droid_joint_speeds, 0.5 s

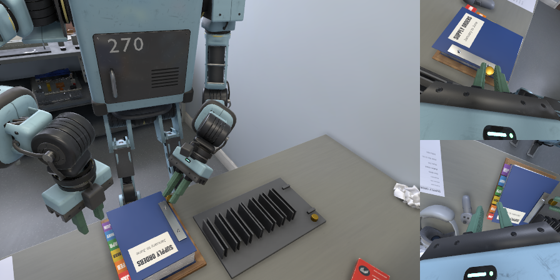R joints 87 43 -89 101 76 -82 -158, 459 -210 905, 0 -1 -100, -61 79 -1, 30. L joints 16 1 -25 107 32 -75 140, 393 -22 835, 26 -66 -71, -93 -38 1, 18. Torso joints 495. Base. Camera 852 -145 1385, -71 35 -61, 39 92 7

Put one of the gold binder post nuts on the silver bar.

[0.00, 0.00, 0.00, 0.00, 0.00, 0.00, 0.00, 0.72, 0.05, -0.08, -0.03, -0.11, -0.09, 0.05, 0.03, 1.00, 0.000, 0.000, 0.000, 0.000]
